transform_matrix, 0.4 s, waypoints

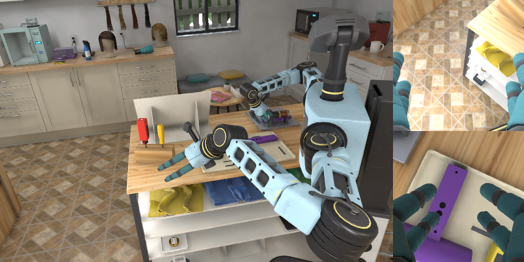R 296 -424 140, -34 -41 -85, -81 58 4, 45, tips 19 -31 131, 19 31 131, -19 31 131, -19 -31 131. L 463 276 316, 75 -25 -61, -32 -95 0, 112, tips 19 66 131, 19 -66 131, -19 -66 131, -19 66 131. Base. Camera 150 930 793, 32 -83 -46, -94 -33 -6
right matrix: -0.479 -0.811 -0.335 0.296 -0.702 0.583 -0.409 -0.424 0.527 0.040 -0.849 0.140; gripper: 0.045; thumb: 0.019 -0.031 0.131; index: 0.019 0.031 0.131; middle: -0.019 0.031 0.131; ring: -0.019 -0.031 0.131
left matrix: 0.577 -0.315 0.754 0.463 -0.192 -0.949 -0.250 0.276 0.794 0.000 -0.608 0.316; gripper: 0.112; thumb: 0.019 0.066 0.131; index: 0.019 -0.066 0.131; middle: -0.019 -0.066 0.131; ring: -0.019 0.066 0.131
base: 0.000 0.000 0.000

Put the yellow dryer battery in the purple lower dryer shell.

right matrix: -0.703 -0.498 -0.507 0.280 -0.410 0.867 -0.283 -0.297 0.581 0.009 -0.814 0.097
left matrix: 0.576 -0.316 0.754 0.463 -0.191 -0.949 -0.252 0.277 0.795 0.001 -0.607 0.315
